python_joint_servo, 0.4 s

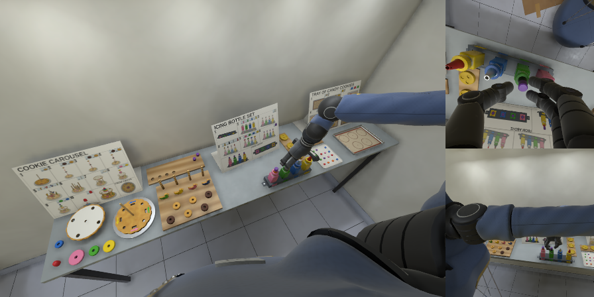R joints 96 79 -122 122 -60 -15 20, 544 -489 148, 11 4 -99, -33 94 0, 26, tips 0 -24 176, 15 26 178, -15 24 178. Torso joints 873. Base. Head -15 50. Camera 137 -21 885, 61 -16 -77, -26 -97 0
arm.servo_j([1.681, 1.371, -2.132, 2.137, -1.048, -0.264, 0.350])
arm.gripper.move(0.026)
arm.move_thumb(0.000, -0.024, 0.176)
arm.move_index(0.015, 0.026, 0.178)
arm.move_middle(-0.015, 0.024, 0.178)
torso.move(0.873)
base.move(0.000, 0.000, 0.000)
head.move(-0.260, 0.874)

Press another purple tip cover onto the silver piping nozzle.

arm.servo_j([1.685, 1.372, -2.128, 2.141, -1.056, -0.261, 0.355])
arm.gripper.move(0.024)
arm.move_index(0.015, 0.023, 0.177)
arm.move_middle(-0.015, 0.022, 0.178)
head.move(-0.257, 0.874)
